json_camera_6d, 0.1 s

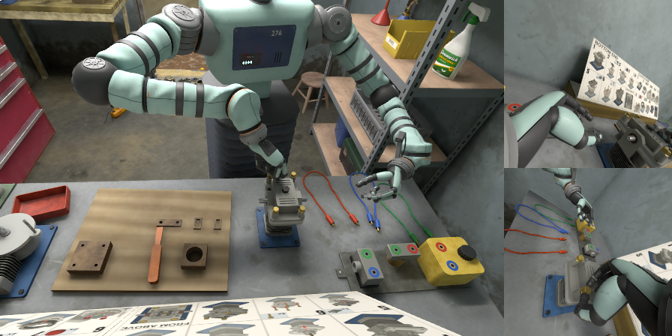R 44 20 705, -8 69 72, 79 48 -37, 7, tips 15 26 89, 15 54 92, 5 36 58. L 281 56 693, -98 20 9, -9 -72 69, 12, tips 13 -22 104, 13 -56 105, 5 -37 62. Base. Camera 678, 6 -69 -72
{"right": {"position": [0.044, 0.020, 0.705], "rotation": [0.603, -0.545, 0.582, 0.794, 0.483, -0.370], "gripper": 0.007, "thumb": [0.015, 0.026, 0.089], "index": [0.015, 0.054, 0.092], "middle": [0.005, 0.036, 0.058]}, "left": {"position": [0.281, 0.056, 0.693], "rotation": [-0.198, -0.662, -0.723, -0.086, -0.723, 0.686], "gripper": 0.012, "thumb": [0.013, -0.022, 0.104], "index": [0.013, -0.056, 0.105], "middle": [0.005, -0.037, 0.062]}, "base": [0.000, 0.000, 0.000]}

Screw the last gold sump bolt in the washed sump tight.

{"right": {"position": [0.045, 0.021, 0.703], "rotation": [0.174, -0.704, 0.688, 0.982, 0.176, -0.068], "gripper": 0.008, "thumb": [0.015, 0.024, 0.090], "index": [0.014, 0.054, 0.092], "middle": [0.005, 0.037, 0.061]}, "left": {"position": [0.281, 0.056, 0.693], "rotation": [-0.198, -0.662, -0.723, -0.086, -0.723, 0.686], "gripper": 0.012, "thumb": [0.013, -0.022, 0.104], "index": [0.012, -0.056, 0.105], "middle": [0.005, -0.037, 0.063]}, "base": [0.000, 0.000, 0.000]}
